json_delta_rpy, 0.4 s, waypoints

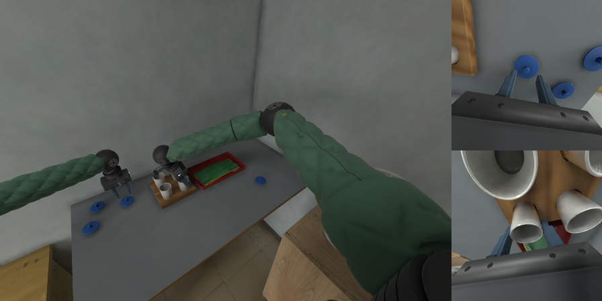R 847 -91 72, 7 -33 -94, 97 23 -1, 57. L 878 199 64, 0 0 -100, -23 97 0, 41. Base. Camera 151 -32 743, 75 -31 -58, -38 -92 1

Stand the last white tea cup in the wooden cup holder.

{"right": {"position": {"x": -0.1, "y": 0.5, "z": -3.9}, "grip": 0.49}, "left": {"position": {"x": 0.1, "y": 0.3, "z": 0.0}, "rotation": {"roll": 0.1, "pitch": 0.0, "yaw": 0.0}}}
